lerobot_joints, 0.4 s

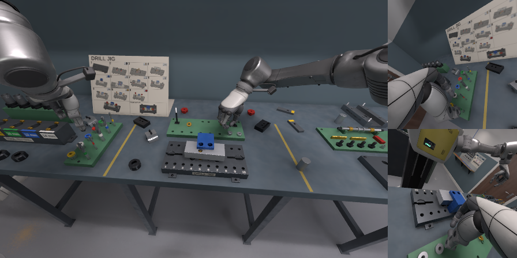R joints 102 45 -118 69 -16 75 66, 620 -93 81, -2 3 -100, -65 76 4, 0, tips 18 39 122, 19 61 124, 7 47 80, -11 43 71. L joints 121 99 -101 128 -100 92 -87, 460 380 192, 0 0 -100, -71 -70 0, 15, tips 15 -28 134, 16 -73 135, 7 -47 80, -11 -43 71. Torso joints 618. Base. Head 5 40. Camera 139 9 466, 76 7 -65, 9 -100 0
{"right_j1.pos": 102.5, "right_j2.pos": 44.6, "right_j3.pos": -118.3, "right_j4.pos": 69.4, "right_j5.pos": -15.7, "right_j6.pos": 75.5, "right_j7.pos": 65.5, "right_grip.pos": 0, "right_thumb_x.pos": 17.8, "right_thumb_y.pos": 39.0, "right_thumb_z.pos": 122.1, "right_index_x.pos": 19.0, "right_index_y.pos": 60.8, "right_index_z.pos": 123.9, "right_middle_x.pos": 7.0, "right_middle_y.pos": 46.8, "right_middle_z.pos": 79.8, "right_ring_x.pos": -11.1, "right_ring_y.pos": 43.0, "right_ring_z.pos": 71.0, "left_j1.pos": 120.6, "left_j2.pos": 98.8, "left_j3.pos": -101.1, "left_j4.pos": 127.5, "left_j5.pos": -100.3, "left_j6.pos": 91.5, "left_j7.pos": -87.2, "left_grip.pos": 15, "left_thumb_x.pos": 14.9, "left_thumb_y.pos": -28.4, "left_thumb_z.pos": 134.4, "left_index_x.pos": 15.9, "left_index_y.pos": -72.8, "left_index_z.pos": 135.4, "left_middle_x.pos": 7.2, "left_middle_y.pos": -46.9, "left_middle_z.pos": 79.6, "left_ring_x.pos": -10.6, "left_ring_y.pos": -43.4, "left_ring_z.pos": 71.4, "t1.pos": 617.5, "forward.pos": 0.0, "left.pos": 0.0, "turn_left.pos": 0.0, "pan.pos": 5.0, "tilt.pos": 40.1}

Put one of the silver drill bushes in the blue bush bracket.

{"right_j1.pos": 98.9, "right_j2.pos": 42.3, "right_j3.pos": -118.8, "right_j4.pos": 62.9, "right_j5.pos": -15.7, "right_j6.pos": 77.7, "right_j7.pos": 62.2, "right_grip.pos": 19, "right_thumb_x.pos": 15.4, "right_thumb_y.pos": 25.5, "right_thumb_z.pos": 122.1, "right_index_x.pos": 16.7, "right_index_y.pos": 76.0, "right_index_z.pos": 124.0, "right_middle_x.pos": 6.9, "right_middle_y.pos": 46.8, "right_middle_z.pos": 79.9, "right_ring_x.pos": -11.1, "right_ring_y.pos": 43.0, "right_ring_z.pos": 71.1, "left_j1.pos": 120.6, "left_j2.pos": 98.9, "left_j3.pos": -101.1, "left_j4.pos": 127.6, "left_j5.pos": -100.3, "left_j6.pos": 91.5, "left_j7.pos": -87.2, "left_grip.pos": 14, "left_thumb_x.pos": 14.6, "left_thumb_y.pos": -28.0, "left_thumb_z.pos": 134.3, "left_index_x.pos": 15.8, "left_index_y.pos": -72.3, "left_index_z.pos": 135.3, "left_middle_x.pos": 7.1, "left_middle_y.pos": -46.2, "left_middle_z.pos": 79.2, "left_ring_x.pos": -10.6, "left_ring_y.pos": -43.4, "left_ring_z.pos": 71.5, "t1.pos": 617.6, "forward.pos": 0.0, "left.pos": 0.1, "turn_left.pos": 0.0, "pan.pos": 4.9, "tilt.pos": 40.1}
